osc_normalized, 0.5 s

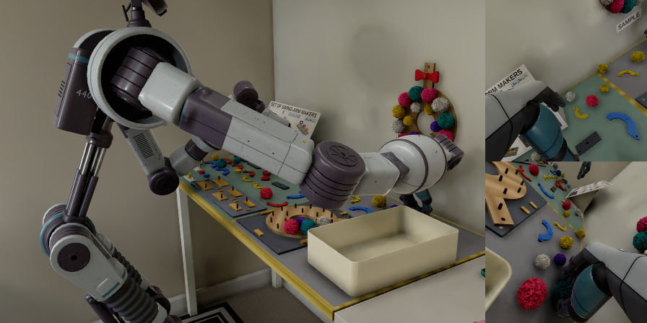R 852 -328 32, 25 -4 -97, 13 99 0, 33, tips 21 31 153, 34 84 155, 9 85 154. L 641 173 151, 0 1 -100, -100 0 0, 119, tips 21 14 152, 30 -130 154, 6 -130 154. Base. Camera -213 -1273 620, 42 86 -29, 89 -45 -5

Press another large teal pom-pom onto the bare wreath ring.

[-0.075, 0.042, 0.261, -0.002, -0.003, -0.014, 0.77, -0.004, 0.029, -0.009, 0.000, -0.021, -0.011, -0.006, -0.016, -0.003, 0.000, 0.000, 0.000, 0.000, 0.000, 0.000, -1.00, 0.000, 0.000, 0.000, 0.000, 0.000, 0.000, 0.000, 0.000, 0.000, 0.000, 0.000, 0.000]
